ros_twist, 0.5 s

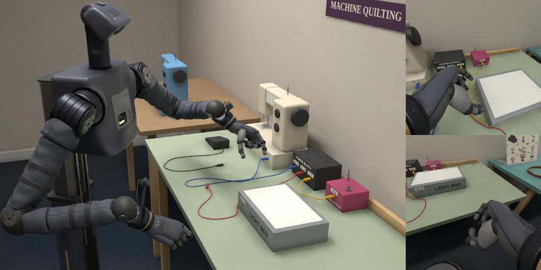R 375 -212 84, 2 60 -80, 100 -5 -1, 11, tips 17 28 106, 17 66 108, 6 43 74, -10 40 66, -21 39 59. L 527 233 192, 35 -51 -79, -82 -57 0, 48, tips 15 -4 124, 15 -89 125, 6 -43 74, -10 -40 66, -21 -39 60. Base. Camera 789 -1372 894, -26 90 -36, 96 27 -1

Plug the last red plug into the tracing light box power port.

right_twist: {linear: {x: -0.007, y: 0.265, z: -0.033}, angular: {x: -0.01, y: 0.00, z: 0.23}}
right_gripper: {position: 0.012}
right_thumb: {thumb_x: 0.000, thumb_y: 0.000, thumb_z: 0.000}
right_index: {index_x: 0.000, index_y: 0.000, index_z: 0.000}
right_middle: {middle_x: 0.000, middle_y: 0.000, middle_z: 0.000}
right_ring: {ring_x: 0.000, ring_y: 0.000, ring_z: 0.000}
right_little: {little_x: 0.000, little_y: 0.000, little_z: 0.000}
left_twist: {linear: {x: 0.000, y: 0.002, z: 0.000}, angular: {x: 0.00, y: 0.00, z: 0.00}}
left_gripper: {position: 0.048}
left_thumb: {thumb_x: 0.000, thumb_y: 0.000, thumb_z: 0.000}
left_index: {index_x: 0.000, index_y: 0.000, index_z: 0.000}
left_middle: {middle_x: 0.000, middle_y: 0.000, middle_z: 0.000}
left_ring: {ring_x: 0.000, ring_y: 0.000, ring_z: 0.000}
left_little: {little_x: 0.000, little_y: 0.000, little_z: 0.000}
cmd_vel: {linear: {x: 0.000, y: 0.000}, angular: {z: 0.000}}
